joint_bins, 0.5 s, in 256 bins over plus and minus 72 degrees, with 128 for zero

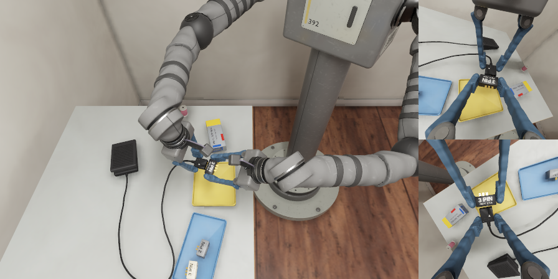R joints 84 9 -80 44 -138 127 60, 641 -99 941, -23 2 -97, 92 34 -21, 29. L joints 49 23 -49 85 -114 68 135, 621 -41 936, 19 -82 -54, -92 -34 21, 44. Camera 907 273 1646, -40 -44 -80, -65 75 -9

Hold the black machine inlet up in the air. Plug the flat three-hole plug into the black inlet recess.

129 126 124 131 125 128 131 0 128 128 128 128 128 128 128 71
